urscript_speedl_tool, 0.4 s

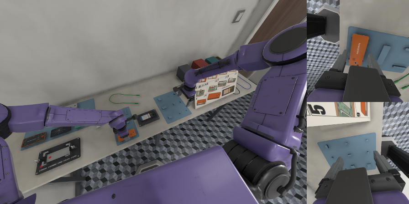R 214 578 433, 0 100 0, 42 0 -91, 94. L -175 641 214, 0 100 0, -40 0 92, 62. Base. Head -17 54. Camera 1532, 0 81 58, 100 0 0

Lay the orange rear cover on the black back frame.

speedl(in_tool([-0.001, -0.001, -0.001, 0.00, 0.00, 0.00]), a=5) # right
rq_move(1) # right
speedl(in_tool([0.001, -0.002, 0.010, 0.00, 0.00, 0.00]), a=5) # left
rq_move(106) # left
set_base([0.000, 0.000, 0.000])
set_head([0.00, 0.00])
